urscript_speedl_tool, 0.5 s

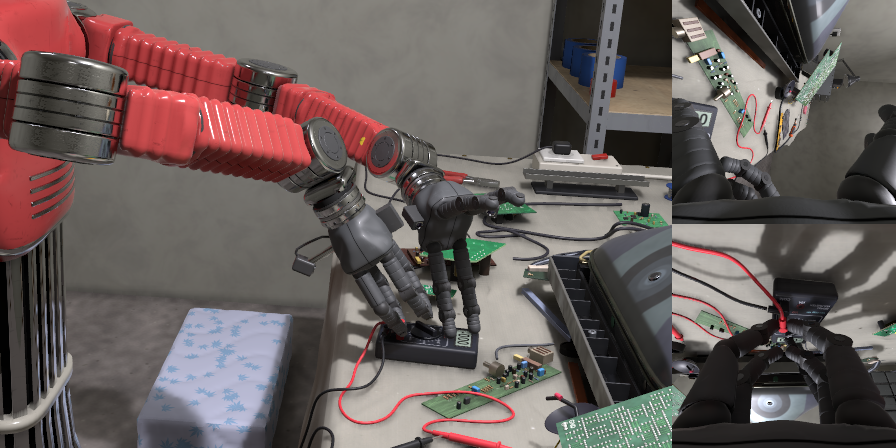R 118 498 1177, 58 82 -1, 2 0 100, 7, tips 18 -12 147, 18 11 147, -18 9 147, -18 -9 147. L 202 434 1150, 41 36 -84, 12 -93 -34, 126, tips 18 101 127, 18 -102 130, -18 -99 132, -18 102 129. Camera 558, 2 31 95, 100 -5 0

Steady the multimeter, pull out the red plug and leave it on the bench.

speedl(in_tool([0.000, 0.000, 0.000, 0.00, 0.00, 0.00]), a=5) # right
rq_move(255) # right
set_thumb([0.000, 0.063, -0.035]) # right
set_index([0.000, -0.072, -0.055]) # right
set_middle([0.000, -0.074, -0.056]) # right
set_ring([0.000, 0.074, -0.056]) # right
speedl(in_tool([0.000, 0.000, 0.000, 0.00, 0.00, 0.00]), a=5) # left
rq_move(0) # left
set_thumb([0.000, 0.000, 0.000]) # left
set_index([0.000, -0.002, -0.004]) # left
set_middle([0.000, 0.004, 0.002]) # left
set_ring([0.000, 0.000, 0.000]) # left
